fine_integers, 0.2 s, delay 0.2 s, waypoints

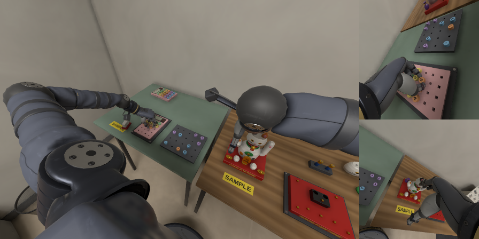R 433 85 270, 0 0 -100, 100 0 0, 96, tips 15 -12 123, 21 106 124, 4 106 125, -13 107 122, -28 104 102. L 389 544 35, 2 -1 -100, -83 56 -3, 8, tips 15 -30 124, 16 -61 126, 7 -46 62, -10 -43 55, -22 -42 51. Base. Camera 111 56 601, 53 49 -69, 67 -74 0
43298,8507,27011,22218,22210,-8,9600,1492,-1204,12306,2112,10564,12424,394,10632,12532,-1256,10668,12163,-2816,10435,10223,38851,54386,3526,-14702,27624,-354,847,1517,-2991,12393,1582,-6117,12553,660,-4558,6233,-998,-4332,5544,-2178,-4159,5089,0,0,0

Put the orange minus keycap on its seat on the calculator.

43281,8554,27016,22219,22211,-3,9600,1492,-1200,12307,2113,10562,12425,393,10631,12533,-1256,10666,12164,-2816,10434,10224,38810,52923,5233,-17430,25963,-336,1261,1518,-2876,12389,1536,-6580,12550,660,-4457,6731,-998,-4132,5944,-2178,-4058,5489,0,0,-2
